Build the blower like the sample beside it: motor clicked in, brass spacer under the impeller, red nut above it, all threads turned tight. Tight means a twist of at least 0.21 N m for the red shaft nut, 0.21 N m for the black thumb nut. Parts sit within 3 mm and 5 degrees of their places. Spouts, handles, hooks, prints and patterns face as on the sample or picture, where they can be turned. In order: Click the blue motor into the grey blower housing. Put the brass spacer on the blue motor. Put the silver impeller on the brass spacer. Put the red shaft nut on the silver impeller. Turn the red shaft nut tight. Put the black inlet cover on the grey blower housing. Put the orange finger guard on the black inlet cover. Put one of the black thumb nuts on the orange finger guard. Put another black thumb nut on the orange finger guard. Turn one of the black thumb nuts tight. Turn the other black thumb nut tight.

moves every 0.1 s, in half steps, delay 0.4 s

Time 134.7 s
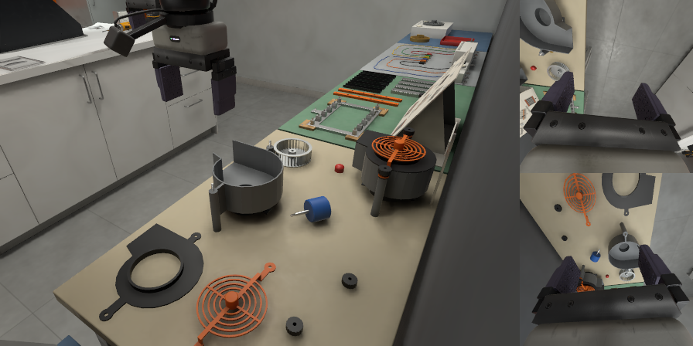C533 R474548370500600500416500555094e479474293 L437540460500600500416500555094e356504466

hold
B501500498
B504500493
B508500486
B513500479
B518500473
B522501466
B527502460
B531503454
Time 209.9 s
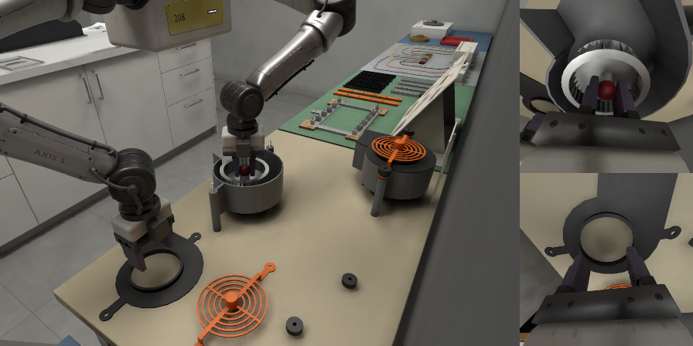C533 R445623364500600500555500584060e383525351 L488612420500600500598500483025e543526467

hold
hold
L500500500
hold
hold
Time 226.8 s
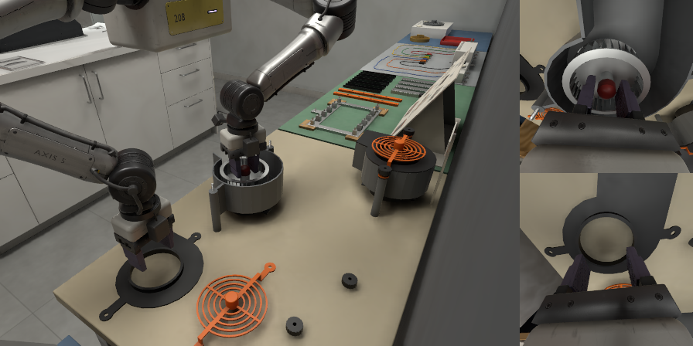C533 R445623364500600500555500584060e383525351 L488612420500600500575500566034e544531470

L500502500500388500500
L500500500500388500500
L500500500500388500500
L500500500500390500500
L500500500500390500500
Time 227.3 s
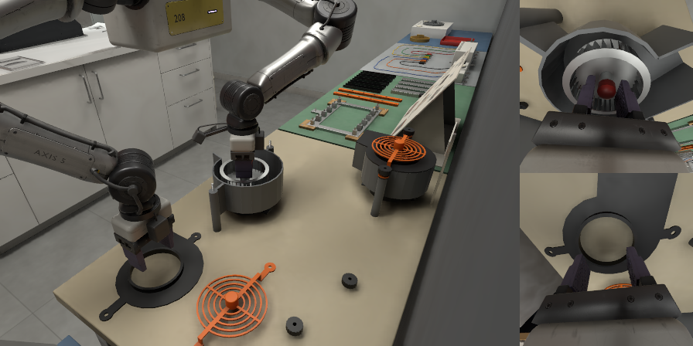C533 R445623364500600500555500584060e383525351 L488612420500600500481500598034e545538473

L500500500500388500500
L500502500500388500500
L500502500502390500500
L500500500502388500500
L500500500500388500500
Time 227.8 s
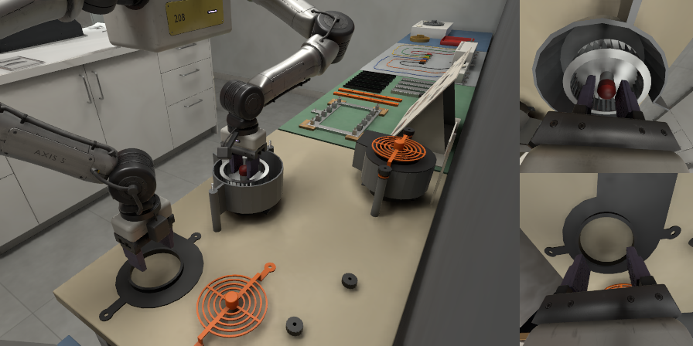C533 R445623364500600500555500584060e383525351 L488612420500600500405500533034e544548478

L500500502500390500500
L500500500500390500500
L500500500500388498500
L500500500500388498500
L498500500500392500500
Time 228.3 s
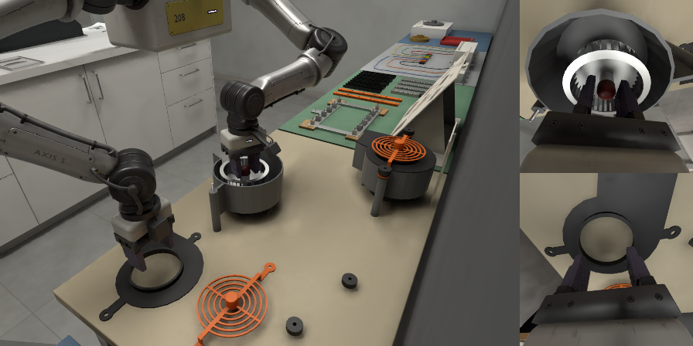C533 R445623364500600500555500584060e383525351 L488612420499600500431499427034e541558483

L500500500500414500500
L500500500500440500500
L500500498500470500500
hold
L500500500500500500500
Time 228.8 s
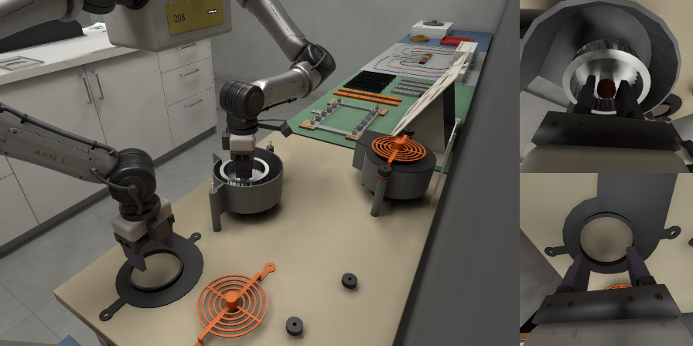C533 R445623364500600500555500584060e383525351 L488612420500600500516500401034e534569488

L500500500500500500466
hold
L500500500
hold
hold
hold
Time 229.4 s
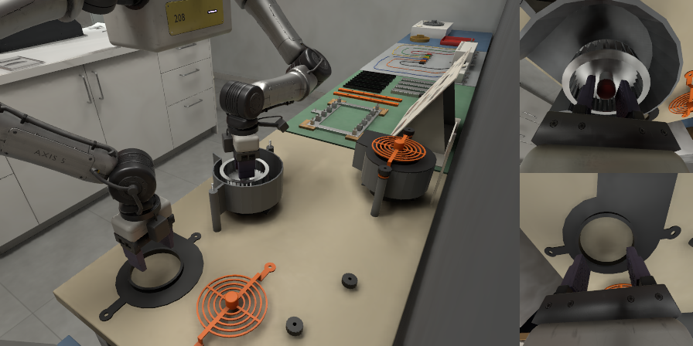C533 R445623364500600500555500584060e383525351 L488612420499600500524500403034e533571488

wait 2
L500500500500546500500
L500500500500592500500
L500500500500608500500
L500500500498610500500
L500500500498610500500
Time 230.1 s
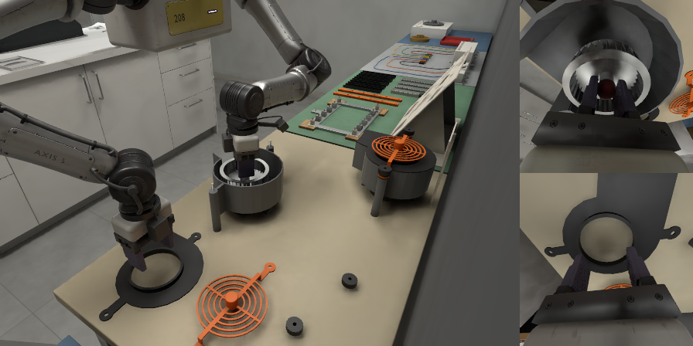C533 R445623364500600500555500584060e383525351 L488612420499600500501500400027e534569488

L500500500498610500500
L500500500498610500500
L500500500498610500500
L500500500500610502500
L500500500500610502500
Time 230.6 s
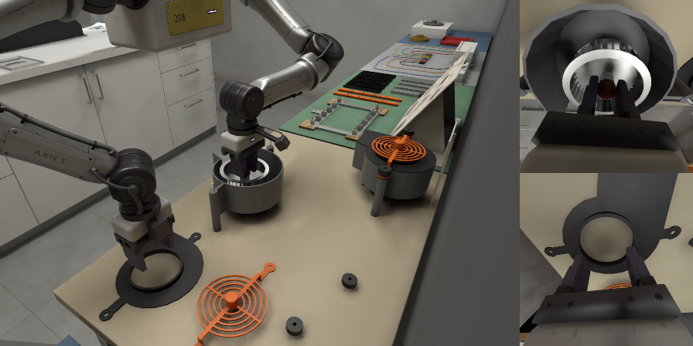C533 R445623364500600500555500584060e383525351 L488612420500600500415500447027e541558482

L500500500500610502500
L500498500500610502500
L500498500500610502500
L500498500500610502500
L500498500500610500500
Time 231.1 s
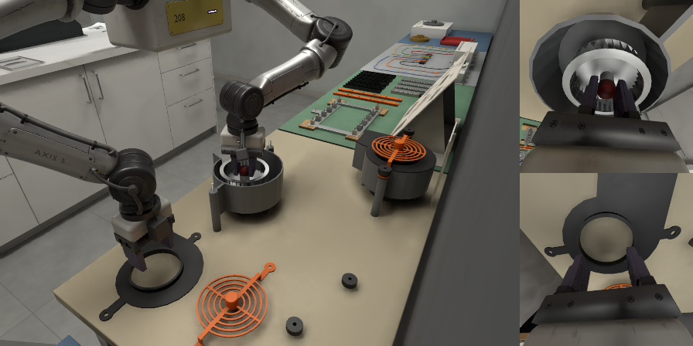C533 R445623364500600500555500584060e383525351 L488612420500600500411500546027e544547477

L500498500500610500500
L500498500500610500500
L500498500500610500500
L500498500500610500500
L500498500500610500500
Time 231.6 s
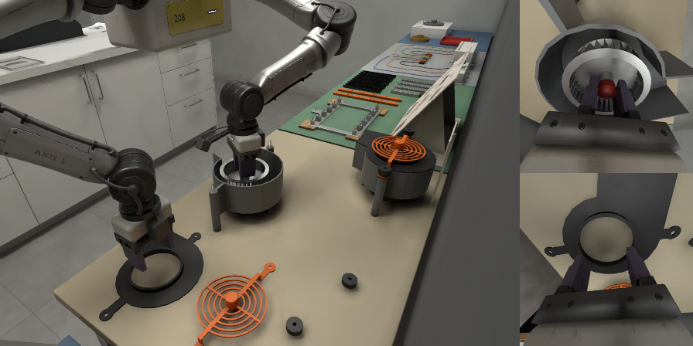C533 R445623364500600500555500584060e383525351 L488612420500600500483500599027e544538473

L500498500500610500500
L500498500500610500500
L500498500500610502500
L500498500500606502500
L500498500498586500500
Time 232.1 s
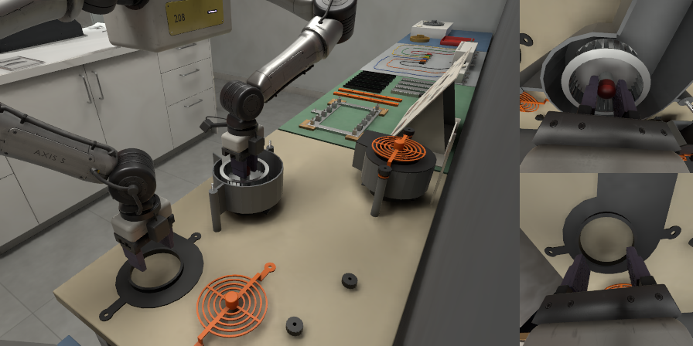C533 R445623364500600500555500584060e383525351 L488612420500600500576500565027e544530469

L500498500498562500500
L500498500500534500500
hold
hold
hold
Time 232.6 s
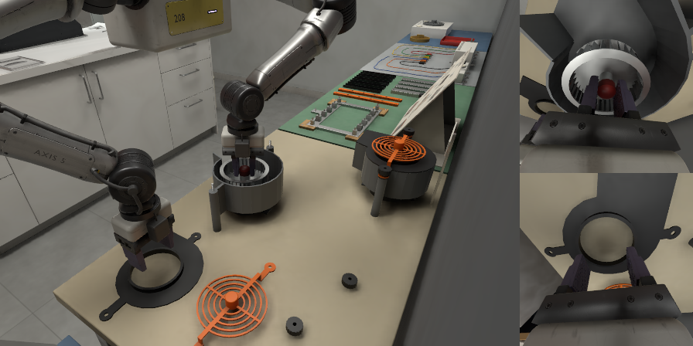C533 R445623364500600500555500584060e383525351 L488612420500600500599500485026e543525467

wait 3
L500496500
hold
hold
L500496500500544500500
L500496500500582500500
L500496498500580500500
L500496498500558500500
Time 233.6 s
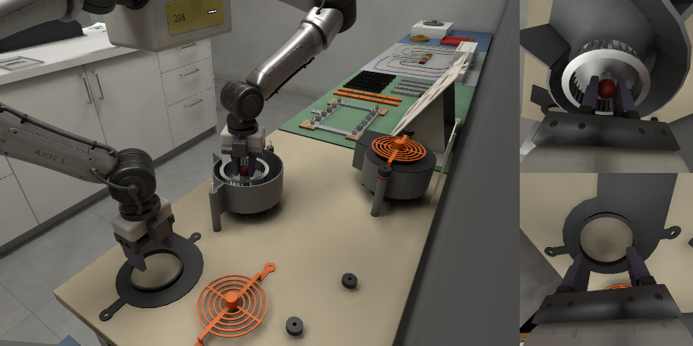C533 R445623364500600500555500584060e383525351 L488612420500600500599500483026e542525467

L500498500500534500500
hold
hold
L500498500500504500511
hold
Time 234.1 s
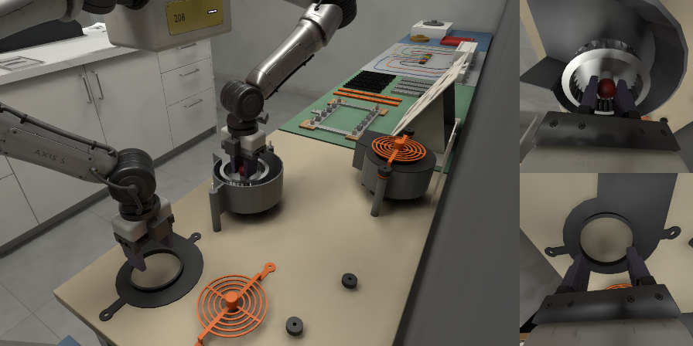C533 R445623364500600500555500584060e383525351 L488612420499600500576501435027e541523465

hold
hold
hold
hold
hold
hold
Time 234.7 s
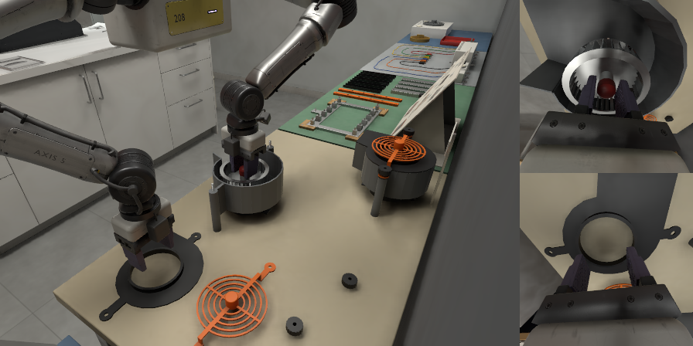C533 R445623364500600500555500584060e383525351 L488611420499600500574501433038e541522465

hold
hold
hold
L500502500
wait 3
R500512500 L500484500
R498526500 L503470505500496500500
R498540500 L518458522500484500500
R500546502500500498519 L534452543500470500500
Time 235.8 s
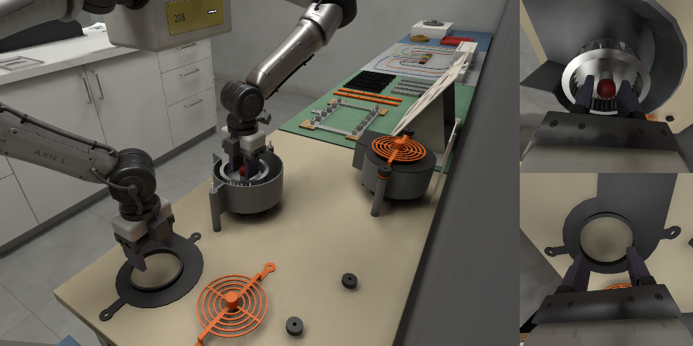C533 R445623364500600500555500584060e383525351 L488612420499600500574501433038e541522465

R502542502 L551460563500456500500
R500530502 L557472574500446500500e561464565
R498516500 L559480581502442500500e559474573
L560482579502442500500
L561484581502442500500
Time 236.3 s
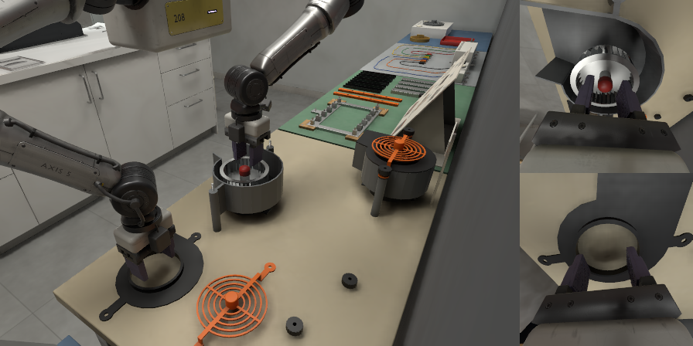C533 R445633364501600500555500584061e387531351 L495601428499600500587500450038e550514473

L561482581500442498500
L559484581500444498500
L560484579502444500500
L562482579502442500500
L562482579500442500500e526482615
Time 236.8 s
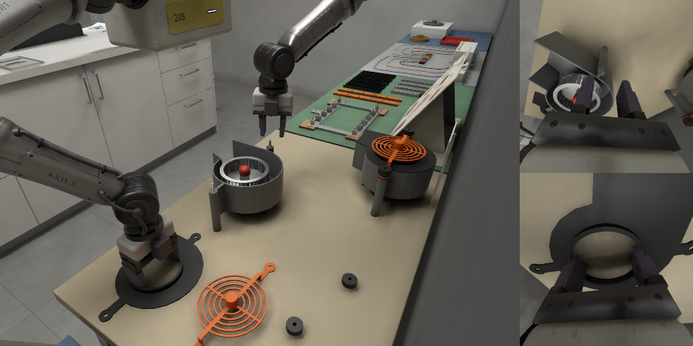C533 R444635364501600500555500584074e387532351 L510596448499600500600501497038e566509496

L559482581500444500500
L559482581502444500500
L556484576502446500500e502502627
L553486572500450500500e491514627
L540488555500462498500e489508596
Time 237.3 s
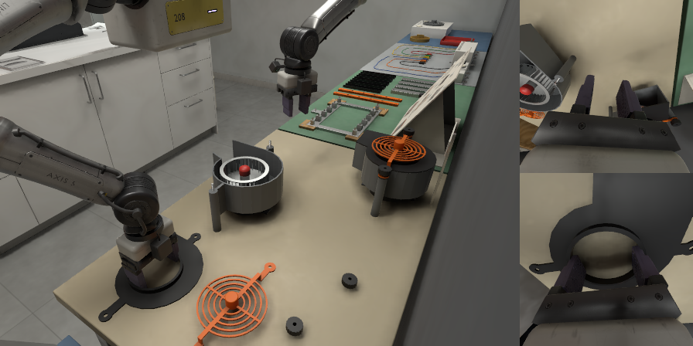C533 R444635364501600500555500584075e387532351 L526592470500600500587500549038e574505527

L526492534500476498500
L514496513500488500500
L503500505
hold
hold
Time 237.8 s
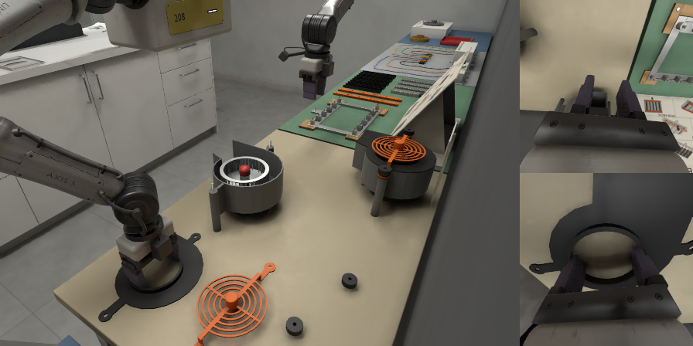C533 R444635364501600500555500584075e387532351 L540587488500600500557500582038e573506555

R500486502 L500500500500456500500
R500464500 L502500500500412500500
R500432498 L500500500500394500500e498518510
R500408498 L500500500500392500500
R502396502 L500500498500394500500
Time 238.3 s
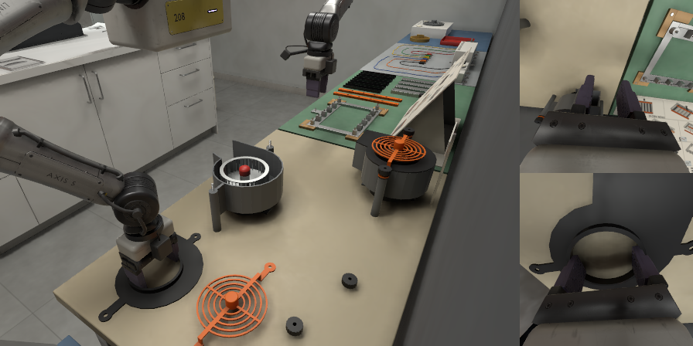C533 R444633365501600500555500584075e387531351 L540587489500600500535500593038e572507556

R506394509 L500500500500394500500e497518505
R521404527 L500500500500392500500
R538418544 L500500500500392500500
R554448566 L502500500500394500500e496518507
R564476580 L500500500500394500500
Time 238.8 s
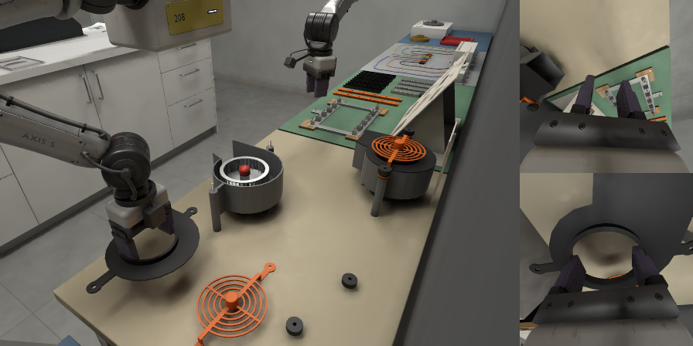C533 R445610365501600500555500584075e378519352 L540587489500600500449500586038e572512559

R568494587 L502500500500392500500
R568502587e597562482 L500500500500392500500e497514505
R568506587e604564488 L500500500500394500500
R569504585e613564498 L500500500500394500500
R567504587e615562506 L500502502500392500500
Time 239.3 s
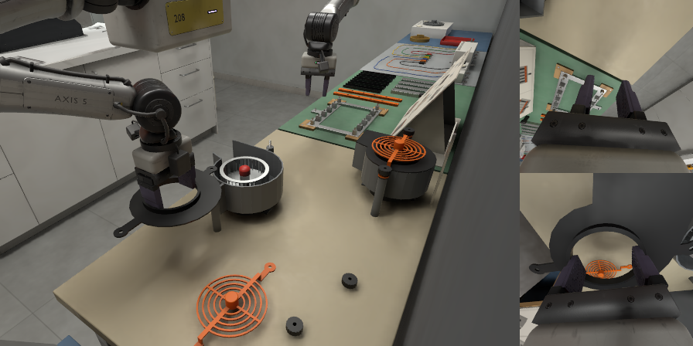C533 R459597383501600500555500584075e389526349 L540587489500600500400500503038e571518561

R567504587 L500500500500392500500
R567504585 L500500500500392500500
R562504577 L500500500500398500500e497512505
R547502560 L500500500500418500500
R529500538 L500500498500442500500
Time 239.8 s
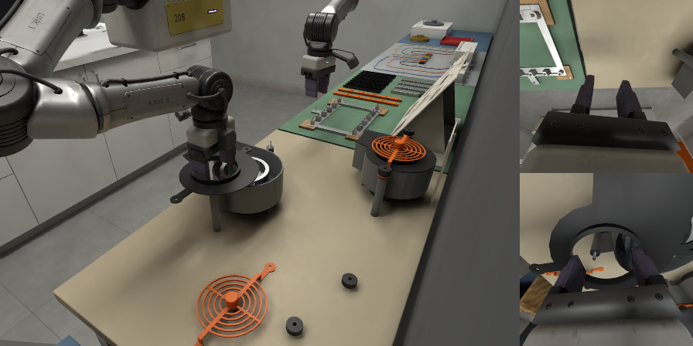C533 R477599406501600500555500584075e420543349 L540587489500600500444500417038e570522563

R513500517 L498502500500470500500
L498500500
hold
L500500500500500500500
hold
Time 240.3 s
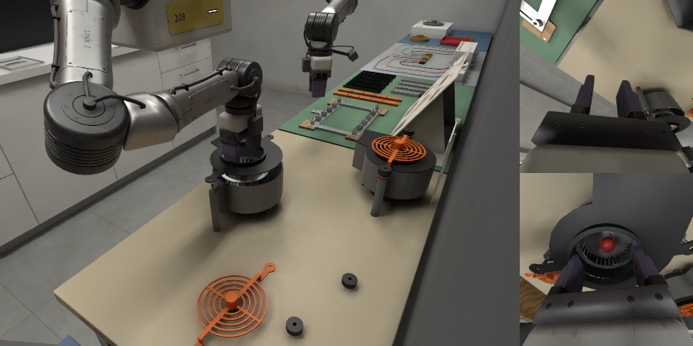C533 R488599420500600500555500584075e438552356 L540587489500600500506500400038e569525564

R500502500 L500500500500496500500
R500508500 L500500500500472500500
R502512500 L500500500500448500500
R502514500 L500500500500450500500
R500512498 L500500500500464500500
R500510498 L500500498500482500500
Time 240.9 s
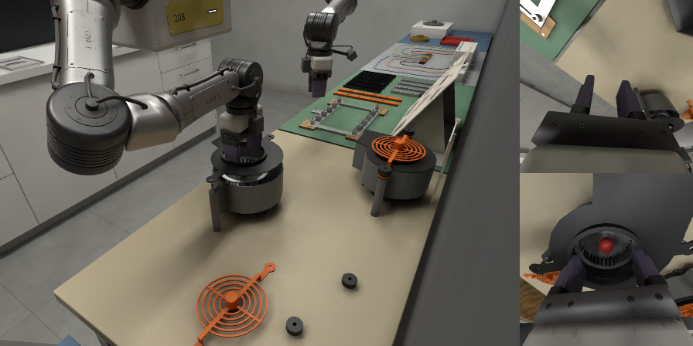C533 R488601420501600500555500584075e438552356 L540587489500600500521500402038e569525564

R500510500 L500500498500494500500
hold
hold
hold
R500506500
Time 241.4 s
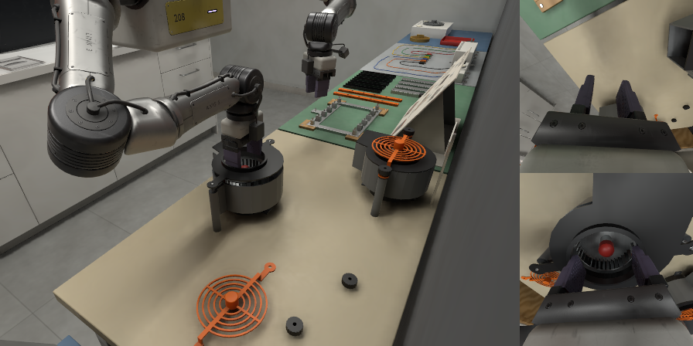C533 R489604420501600500555500584075e437553356 L540587489500600500543500410038e568527565

R500514500
R500516500
R500512500
hold
hold
R498502500500500500490
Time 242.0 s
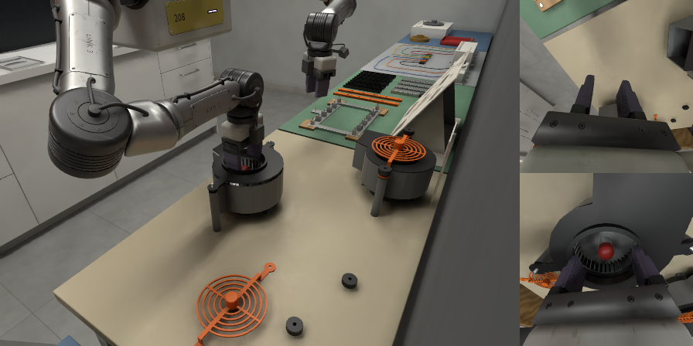C533 R489606420501600500555500584075e437555357 L540587489500600500542500409038e568527565

R500502500500500500490
R500502500500500500490
R500502500500500500491
hold
hold
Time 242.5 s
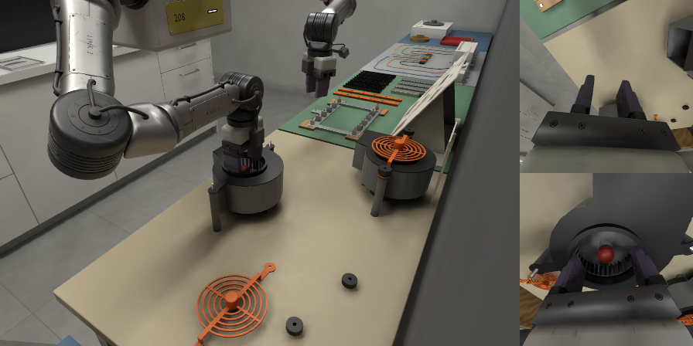C533 R489607420501600500555500584065e437555357 L540587489500600500542500409038e568527565

hold
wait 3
R500484500500500500478
R499466494
R498454469
R497456440 L500500500
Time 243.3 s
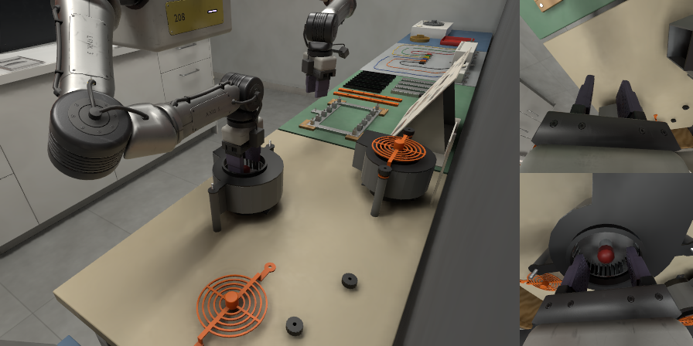C533 R489607420501600500555500584060e437555357 L540587489500600500542500409038e568527565

R496480416e447448467
R497510404
R496528397
R493534399
R493536399500500500500
